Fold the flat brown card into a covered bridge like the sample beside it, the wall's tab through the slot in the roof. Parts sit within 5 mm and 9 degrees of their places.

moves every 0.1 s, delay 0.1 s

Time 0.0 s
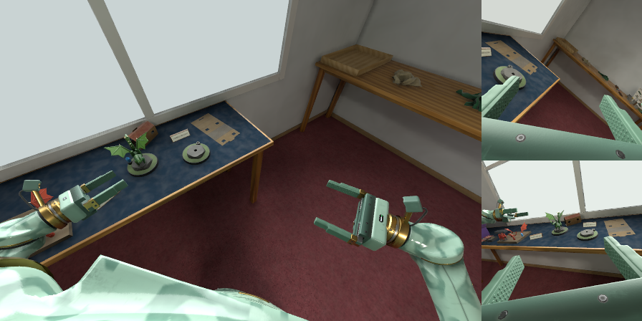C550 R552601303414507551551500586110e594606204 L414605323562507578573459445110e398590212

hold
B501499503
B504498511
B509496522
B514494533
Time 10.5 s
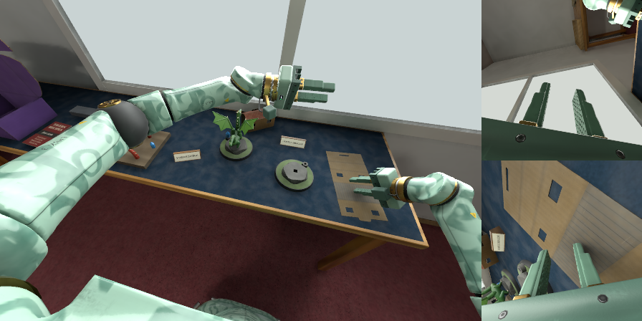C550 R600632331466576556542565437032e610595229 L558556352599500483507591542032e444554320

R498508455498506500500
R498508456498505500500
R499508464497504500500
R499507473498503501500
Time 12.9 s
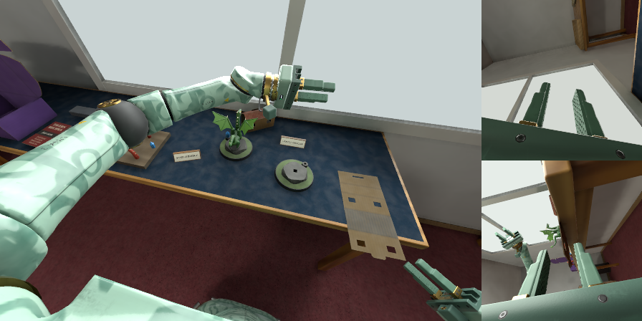C550 R617636275445500584500600500032e598601189 L558555352599500483507591542032e444554320

R496501515500496500492
R493500522500494500500
R490501524500494500500
R489500520
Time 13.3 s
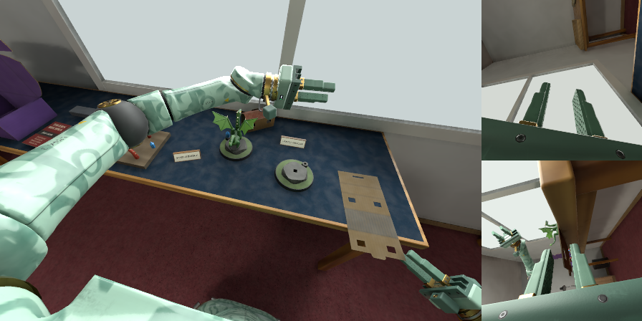C550 R615636281440499580500600501024e600601195 L558555352599500483507591542032e444554320

R491499514
R495499507
R498500502500500500497
hold
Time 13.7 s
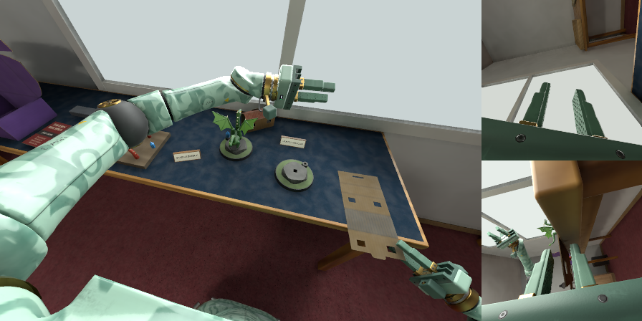C550 R612636286438499579500600501021e600602199 L558555352599500483507591542032e444554320

R500499499500500500479
hold
hold
R500500500
hold
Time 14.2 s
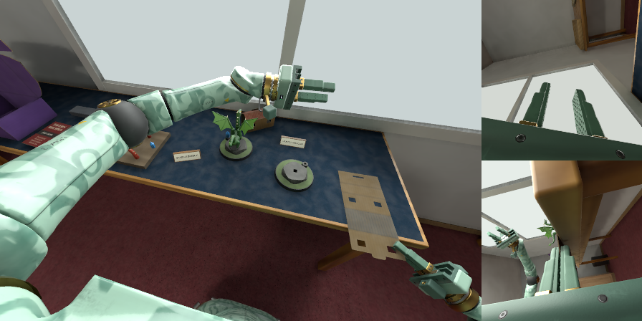C550 R612636286438499579500600500001e600602199 L558555352599500483507591542032e444554320

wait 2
R498486499503499499500
R496471499506499498500e494501490
R491458502509499498500
R486453505511499498500
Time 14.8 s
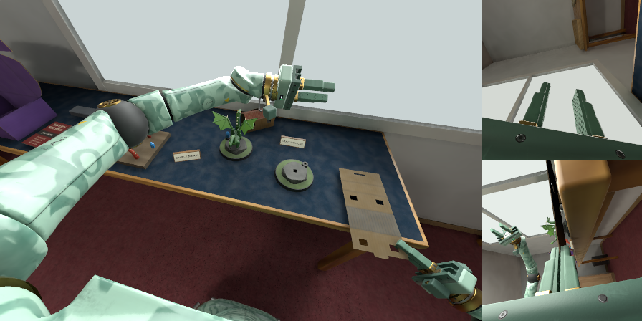C550 R611629287438496578501600506001e598603196 L558556352599500483507591542032e444554320

R481452508512499498500
R477453510511499498500
R474455512510499499500
R473456514510499499500
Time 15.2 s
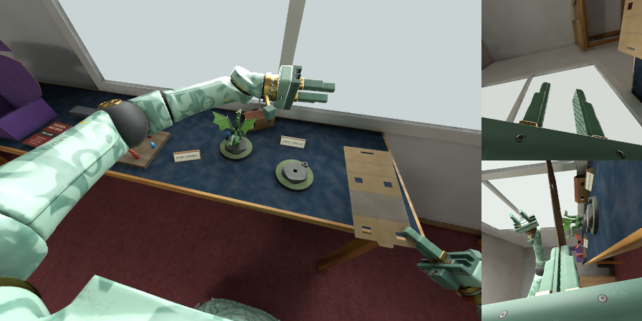C550 R604612290436488576504598519001e595604193 L558556352599500483507591542032e444554320

R473457515510499499500
R474457514509499499500e487509510
R476456513509499499500
R479455512508500498500
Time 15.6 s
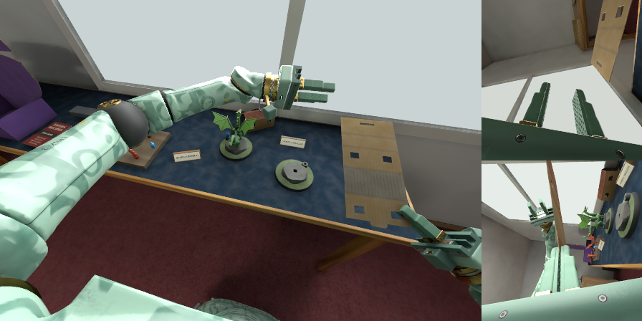C550 R593594296435479573505595532001e590607195 L558556352599500483507591542032e444554320

R486463508507500499500
R493473503505500500500
R498485500503499500500
hold
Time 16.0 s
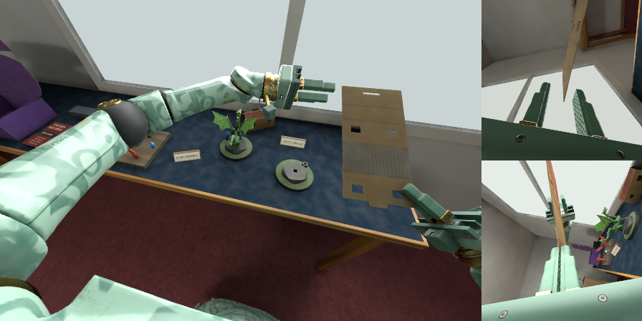C550 R587579300434473571507591541001e589608199 L558555352599500483507591542032e444554320

hold
hold
hold
L508499499499500500497
L517498498499500500492
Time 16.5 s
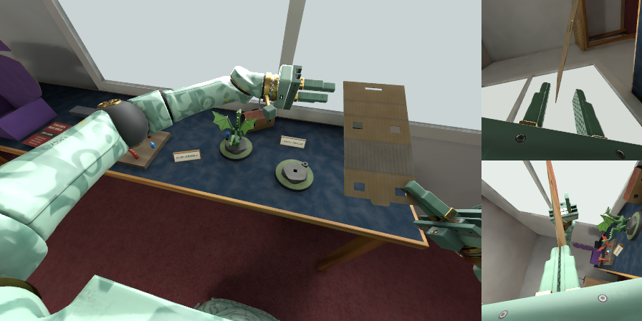C550 R587577300434473570507591542001e589608200 L558555352599500483507591542032e444554320

L525498496
L527498496
L523498496
L517499497500499500500
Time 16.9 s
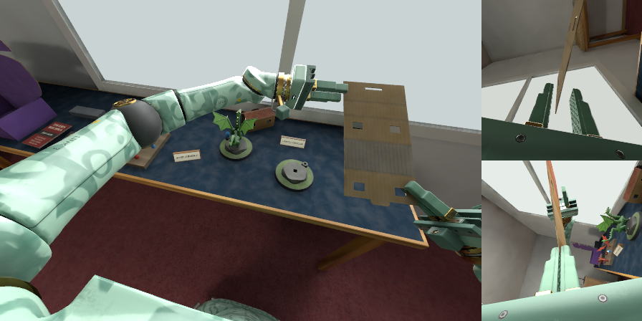C550 R587577300434473570507591542001e589608200 L567555351599500483507591541024e452553319

L508500498
L502500499500500500497
L500499500500500500497
L500499500500500500479
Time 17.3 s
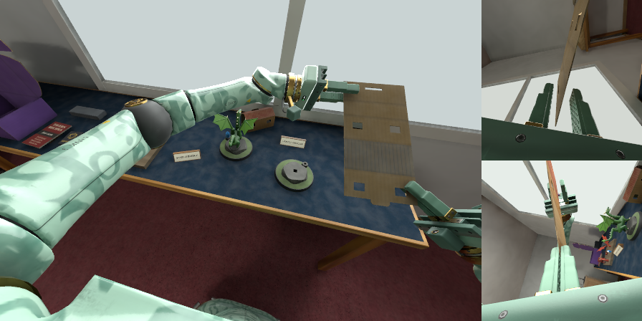C550 R587577300434473570507591542001e589608200 L571555350599500483507591541021e457553319

hold
hold
hold
hold
R499498499496501501500 L500501500506500499500
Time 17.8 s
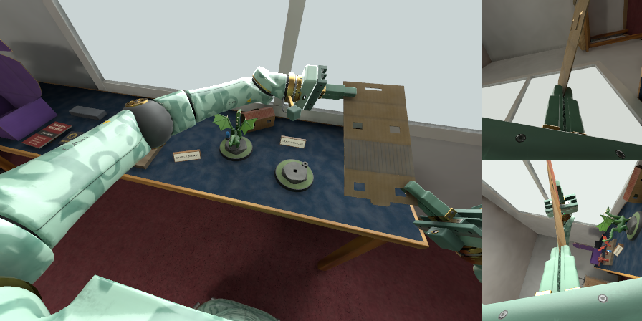C550 R587577300434472570507591542001e589608200 L571555351599500484507591541000e457553319

R499495499492501502500 L500503500512500498500
R500493499489501502500 L500505499518500497500
R500492500487501503500 L501506498521500497500
R499492501486501503500 L501507496523501497500
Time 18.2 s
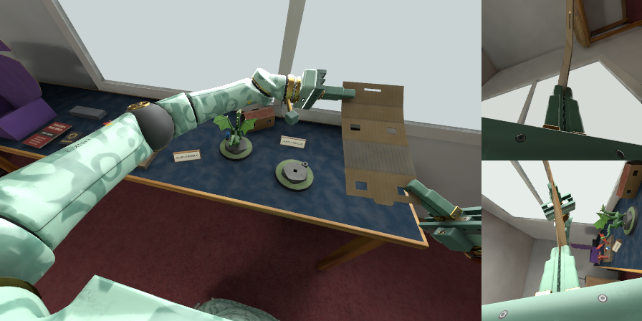C550 R586576299434480573504595530001e591607198 L571556351599500484510582557000e457554318

R499490503485502503500e512493497 L500507494524501497500
R500490504485502503500 L500508492525502497500
R500489506485501504500 L499508491525502497500
R501489507484501504500 L499509489526501496500
